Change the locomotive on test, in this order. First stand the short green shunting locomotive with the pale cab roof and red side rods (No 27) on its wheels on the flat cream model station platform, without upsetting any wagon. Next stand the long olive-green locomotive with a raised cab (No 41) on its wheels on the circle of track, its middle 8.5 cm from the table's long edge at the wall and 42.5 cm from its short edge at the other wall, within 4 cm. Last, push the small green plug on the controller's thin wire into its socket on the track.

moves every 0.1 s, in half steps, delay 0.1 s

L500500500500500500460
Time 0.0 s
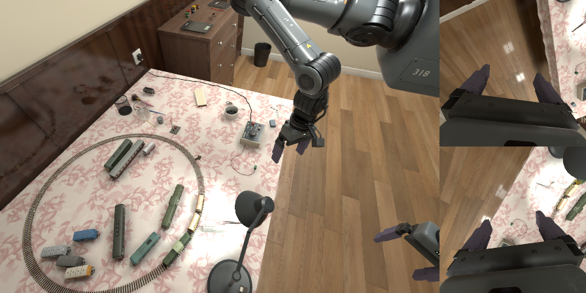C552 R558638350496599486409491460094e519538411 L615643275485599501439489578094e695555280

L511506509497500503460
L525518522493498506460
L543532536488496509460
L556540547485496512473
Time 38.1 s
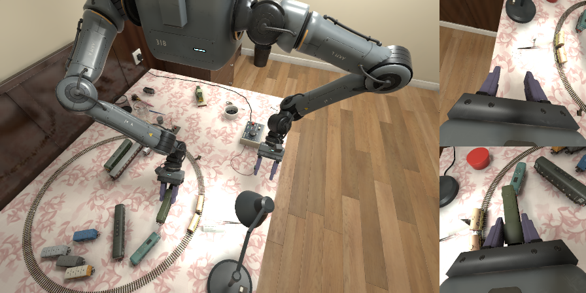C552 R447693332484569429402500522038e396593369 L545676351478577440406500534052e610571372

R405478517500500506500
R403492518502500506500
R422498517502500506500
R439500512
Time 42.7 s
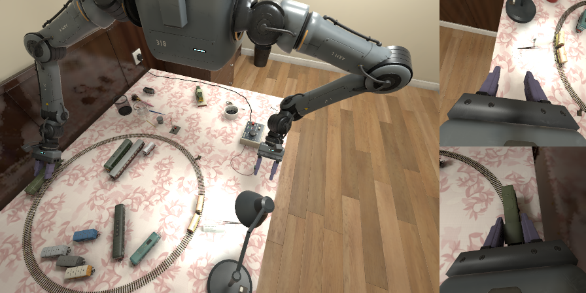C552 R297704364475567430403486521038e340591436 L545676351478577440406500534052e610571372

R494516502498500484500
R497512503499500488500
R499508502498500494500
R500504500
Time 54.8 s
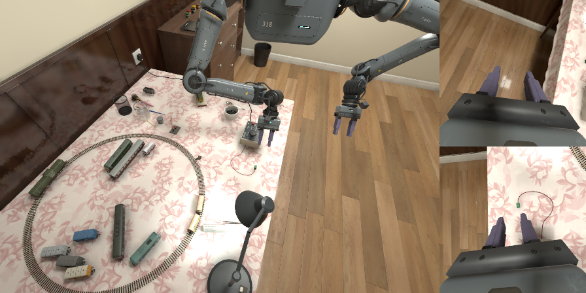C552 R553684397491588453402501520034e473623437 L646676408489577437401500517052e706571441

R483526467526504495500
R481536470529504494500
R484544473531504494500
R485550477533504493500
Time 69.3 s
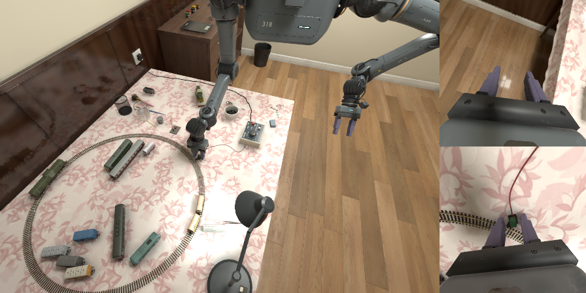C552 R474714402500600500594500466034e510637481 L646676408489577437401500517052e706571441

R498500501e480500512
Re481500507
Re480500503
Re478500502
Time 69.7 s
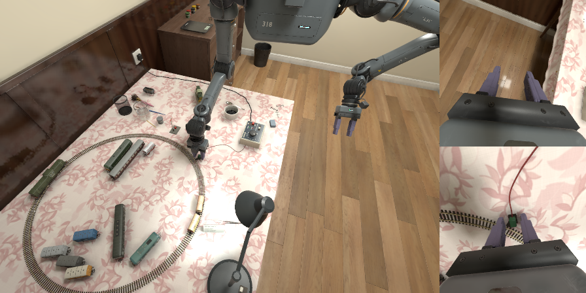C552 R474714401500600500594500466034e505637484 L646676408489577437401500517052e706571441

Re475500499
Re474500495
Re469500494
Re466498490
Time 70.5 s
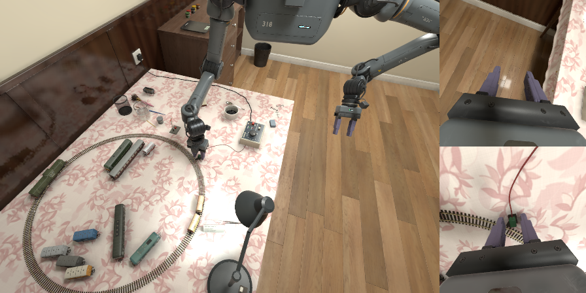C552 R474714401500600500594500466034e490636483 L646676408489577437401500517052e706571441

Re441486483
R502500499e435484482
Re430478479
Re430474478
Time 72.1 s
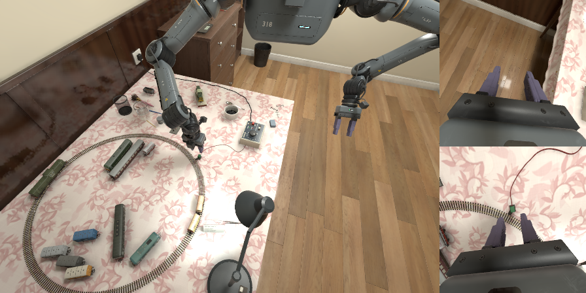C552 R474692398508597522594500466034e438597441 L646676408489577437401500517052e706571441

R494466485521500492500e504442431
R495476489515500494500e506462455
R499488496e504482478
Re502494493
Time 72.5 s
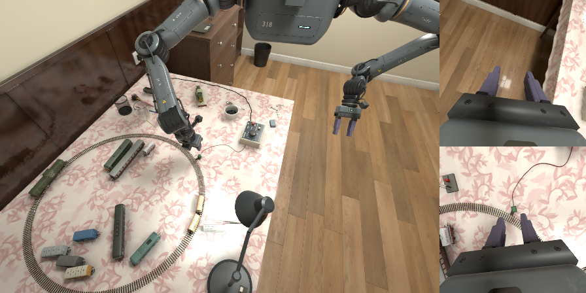C552 R472686396512593534594500466034e439588431 L646676408489577437401500517052e706571441

hold
hold
hold
hold
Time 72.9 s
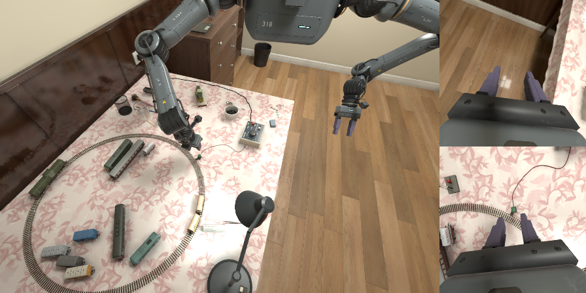C552 R472685396513593535594500466034e439588430 L646676408489577437401500517052e706571441

hold
hold
hold
hold
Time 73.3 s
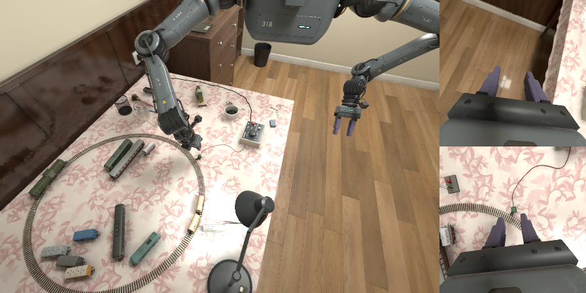C552 R472685396513593535594500466034e439588430 L646676408489577437401500517052e706571441

hold
hold
hold
hold
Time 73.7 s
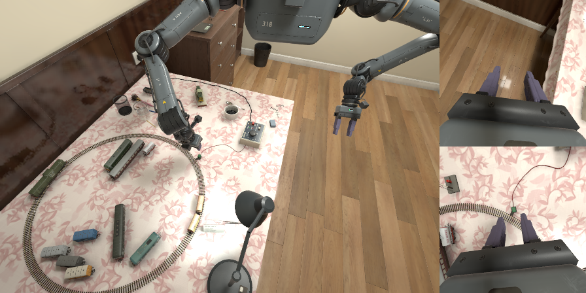C552 R472685396513593535594500466034e439588430 L646676408489577437401500517052e706571441

done
